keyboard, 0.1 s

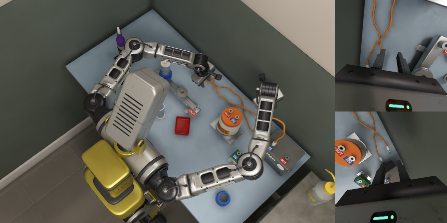R 426 1313 636, 25 95 17, 87 -30 38, 32. L 191 1474 840, 21 97 7, -69 20 -70, 32. Base. Camera 2343, 0 91 42, 100 0 0

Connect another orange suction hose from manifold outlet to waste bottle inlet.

R> d1 f17 w7 k2 q1 l1 L> f1 w20 i3 q1 j3
